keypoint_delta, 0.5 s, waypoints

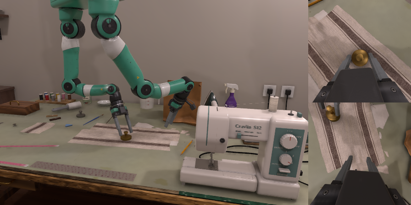R 82 447 1207, -32 93 19, 51 0 86, 44. L -148 491 1189, 32 87 -38, -76 -1 -65, 55. Base. Camera 530, 0 26 96, 100 -1 0

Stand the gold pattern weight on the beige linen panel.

R500500500500500500500500500 L499426500 B500500500
